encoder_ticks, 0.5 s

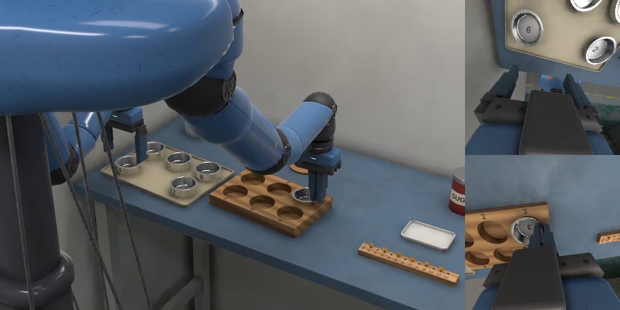R joints -7 41 47 -3 -88 7, 658 -157 55, 0 -5 -100, 0 -100 5, 8. L joints 12 16 98 0 -113 -12, 509 307 105, 0 0 -100, 0 -100 0, 94. Torso joints 711. Camera -783 -821 1027, 74 47 -48, 53 -85 0
1971,2516,2581,2018,1042,2126,8,2185,2224,3162,2048,757,1912,94,711

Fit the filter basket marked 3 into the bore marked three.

1984,2517,2552,2048,1073,2111,0,2185,2225,3162,2048,757,1912,94,711
